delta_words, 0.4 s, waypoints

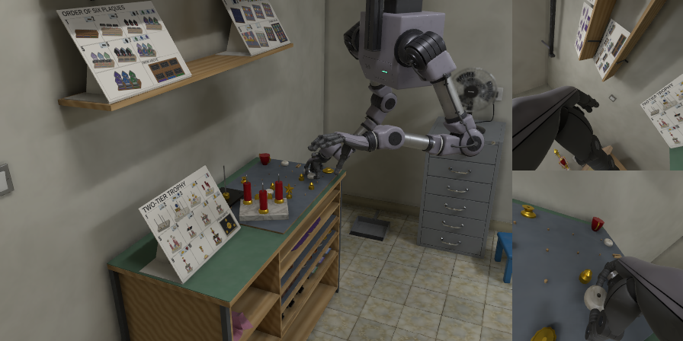R 239 941 2160, -13 99 -6, -38 0 93, 21, tips 15 21 109, 23 71 109, 5 44 69, -11 40 61, -27 38 56. L 194 548 1394, -71 65 -26, 68 74 -1, 96, tips 15 12 123, 26 -105 124, 5 -106 125, -16 -106 122, -40 -102 103. Base. Camera 975, -2 38 92, 100 4 0

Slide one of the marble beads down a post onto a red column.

R up 20 tipaway 0 close 14t502510497i499491497m500500496r500501496l500501497 L away 1 B500500500
